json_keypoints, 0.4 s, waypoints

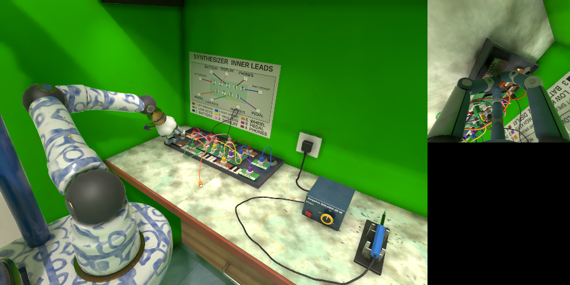R 524 372 921, 60 9 -80, 79 12 60, 8, tips 0 -6 141, 14 4 144, -14 4 145. Base. Camera -34 -445 1427, 61 63 -47, 73 -68 3
{"arm": {"points": [452.7, 360.8, 1016.2, 513.4, 370.3, 912.2, 535.2, 373.6, 928.9], "thumb": [0.0, -5.7, 141.1], "index": [14.3, 4.1, 144.4], "middle": [-14.3, 4.0, 144.5]}, "base": [0.0, 0.0, 0.000]}

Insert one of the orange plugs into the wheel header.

{"arm": {"points": [450.0, 361.2, 1018.8, 506.4, 370.1, 911.5, 536.7, 374.7, 934.7], "thumb": [0.0, -16.6, 144.8], "index": [15.7, 7.5, 145.3], "middle": [-16.5, 7.2, 145.5]}}
